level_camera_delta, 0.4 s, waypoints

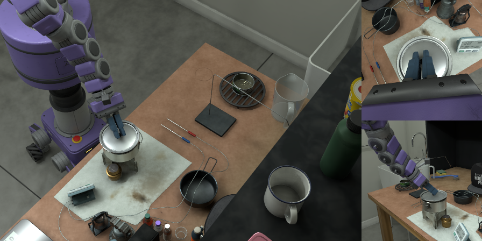R -175 1274 874, 35 73 -59, -86 0 -51, 10. Base. Camera 2306, 1 81 59, 100 -2 0

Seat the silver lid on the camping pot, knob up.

R501503501500500500490 B500500500
